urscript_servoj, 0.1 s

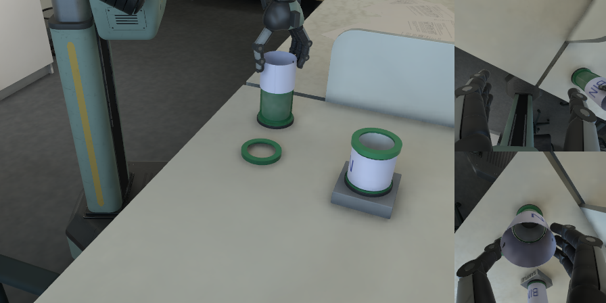R joints -28 132 39 125 -69 31 128, 430 -296 158, 0 -1 -100, 89 45 0, 81, tips 0 -53 145, 23 41 146, 0 46 147, -23 42 146. L joints 136 1 -111 88 -71 47 -94, 483 -47 235, 0 0 -100, 0 -100 0, 126, tips 0 76 145, 23 -74 147, 0 -74 147, -23 -74 147. Torso joints 555. Camera 306 -1345 622, 0 82 -57, 100 0 0
servoj([-0.4828, 2.3123, 0.6741, 2.1800, -1.2118, 0.5346, 2.2303]) # right
rq_move(91) # right
set_thumb([0.000, -0.053, 0.145]) # right
set_index([0.023, 0.041, 0.146]) # right
set_middle([0.000, 0.046, 0.147]) # right
set_ring([-0.023, 0.042, 0.146]) # right
servoj([2.3738, 0.0101, -1.9436, 1.5362, -1.2436, 0.8139, -1.6332]) # left
rq_move(0) # left
set_thumb([0.000, 0.076, 0.145]) # left
set_index([0.023, -0.074, 0.147]) # left
set_middle([0.000, -0.074, 0.147]) # left
set_ring([-0.023, -0.074, 0.147]) # left
set_torso([0.555])

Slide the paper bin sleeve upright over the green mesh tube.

servoj([-0.5023, 2.3026, 0.6813, 2.1822, -1.2146, 0.5164, 2.2302]) # right
rq_move(122) # right
set_thumb([0.000, -0.051, 0.145]) # right
set_middle([0.000, 0.041, 0.147]) # right
